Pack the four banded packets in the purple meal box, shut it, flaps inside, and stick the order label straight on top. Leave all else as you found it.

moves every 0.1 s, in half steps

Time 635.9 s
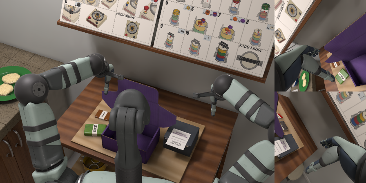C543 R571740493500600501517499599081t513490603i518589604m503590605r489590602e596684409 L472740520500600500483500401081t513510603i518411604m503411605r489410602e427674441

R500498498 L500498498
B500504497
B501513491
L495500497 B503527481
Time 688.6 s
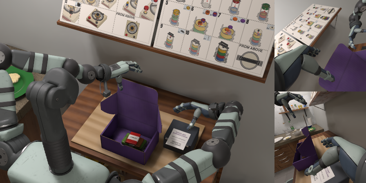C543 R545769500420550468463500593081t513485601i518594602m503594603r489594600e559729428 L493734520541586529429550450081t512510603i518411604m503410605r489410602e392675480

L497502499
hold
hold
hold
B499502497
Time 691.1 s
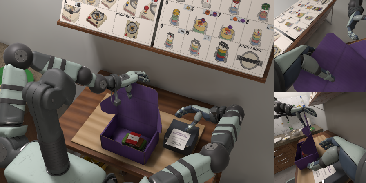C543 R545769496419550470466500594069t513499604i518579605m503581605r489582602e557729424 L502752525541587528429550450081t512510603i518411604m503410605r489410602e405684490

Rt500506501i500495501m500497501 L489522468504500494500
Rt500502500i500499500m500498500 L488518470508500489500
Rm500497500r500499500 L495524485512502483500
L503544496517502476500
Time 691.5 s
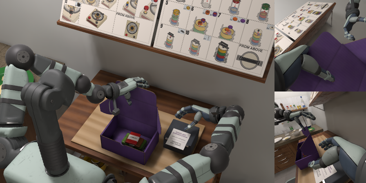C543 R545768496419550471466500594064t513502604i517577605m503578605r489579602e557729424 L501755520548581533433558454081t512510603i518411604m503410605r489410602e405686492

Ri500501500m500499500 L506566504518502473500
L508568507517500472500e539598557
L507552505516500474500e546600544
L502542504516500474500e558600532
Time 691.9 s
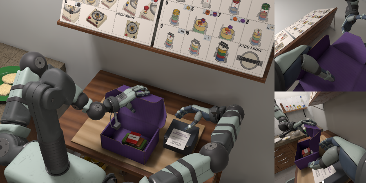C543 R545769497419550470466500594064t513501604i518578605m503578605r490578602e557729424 L503767522561567542445574462081t512510603i518411604m503410605r489410602e412703502

L501536502518500473500e563608525
L498524501514498480500e542592517
L492492493502500499500e489508505
L485458483490502516500i500502501e453414485
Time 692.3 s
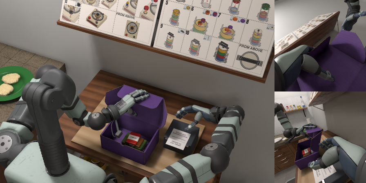C543 R545769496419550471466500594064t513501604i518578605m503578605r490578602e557729424 L504771522568556547454583467081t512510603i518409603m503408605r489410602e418716505

L478440473486500520500m500502500e445374465
L471438468486500520500e446376449
L466438468487500520500e445388438
L458432474488498517500e439404434
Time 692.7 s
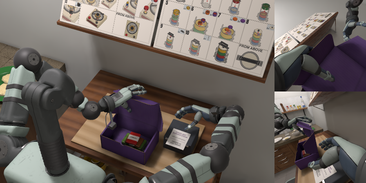C543 R545769496419550470466500594064t513501604i518578605m503578605r490578602e558729424 L498758515559570540442571460081t512510603i518411604m503411605r489410602e407690495

L448428481486500513500
L440442496481510511500
R494498501 L436464511471520510500
R489498505 L438494528460530509500
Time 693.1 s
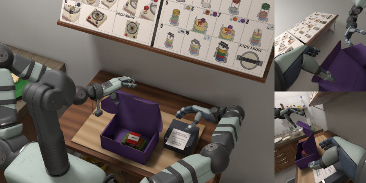C543 R545769496419550471466500594064t513501604i518578605m503578605r490578602e557729424 L487746513555580526434560455081t512510603i518411604m503411605r489410602e387681486

R483500511 L443516543453538508500
R480500514498498501500 L452528552448540508500
R478500518496498502500 L458528556446538509500
R473500522496498502500 L467528556444536509500
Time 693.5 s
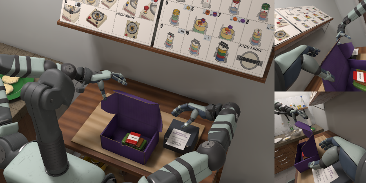C543 R541769499419549469465501594064t513501604i518578605m503578605r490578602e556730427 L477751523551584481419540457081t512510603i518411604m503411605r489410602e375692493

R469502524 L475530554445534511500
R467500523498498501500 L482536554444532512500
R470500521496498502500 L486544549444528512500
R474500519 L492554542444524514500
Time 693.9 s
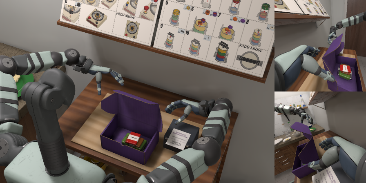C543 R536769505419548467464503593064t513501604i518578605m503578605r490578602e552731432 L473758533536570439408517465081t512510603i518411604m503411605r489410602e384709505

R477500516498498501500 L496560533445522516500
R483498511 L497556521455518513500
R487498504 L496542511467512510500
L496520500
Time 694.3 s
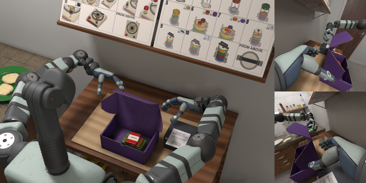C543 R532770508419547466463504593064t513501604i518578605m503578605r490578602e550732435 L472769538521548415403498475081t512510603i518411604m503411605r489410602e399733510

hold
L497496495500500500500
L498498496
R499500498
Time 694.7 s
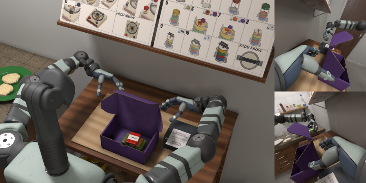C543 R532769508419547466463503593064t513501604i518578605m503578605r490578602e550732435 L472769538520546414403496476081t512510603i518411604m503411605r489410602e400735510

hold
hold
hold
hold
R499498494 L499496494
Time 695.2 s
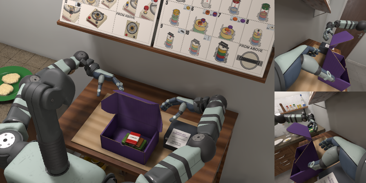C543 R532769508419547466463503593064t513501604i518578605m503578605r490578602e550732435 L472770538520546414403496476081t512510603i518411604m503411605r489410602e400735510

L499496494
hold
hold
R479498503498500501500 L515498486t500499500i500502500m500503500r500502500
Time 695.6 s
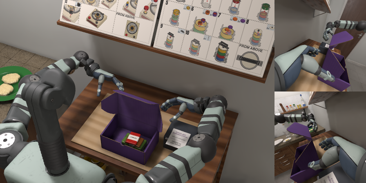C543 R532769508419547466463503593064t513501604i518578605m503578605r490578602e550732435 L472769538520546414403496476081t512510603i518411604m503411605r489410602e400735510

R461498510 L531498473500498500500t500495501i500505501m500506500r500506500
R448498508499500503500 L537498462t500492501i500507501m500509500r500508500
R446496500 L532498456t500492501i500507501m500506501r500509500
R443496492504500498500 L528496448504500498500t500494500i500505500m500505500r500504500
